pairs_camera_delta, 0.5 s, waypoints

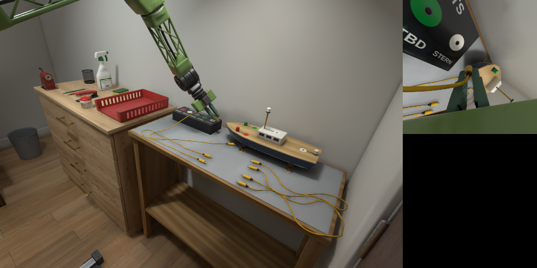R 80 -75 1004, 61 75 25, 72 -66 20, 12. Base. Camera 1345, 6 -88 -48

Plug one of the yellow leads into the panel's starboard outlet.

position x=-18 y=-20 z=+14 rotation rx=+19.3 ry=+22.4 rz=+20.2 grip=-12 | base forward=+0 left=+0 turn_left=+0.0
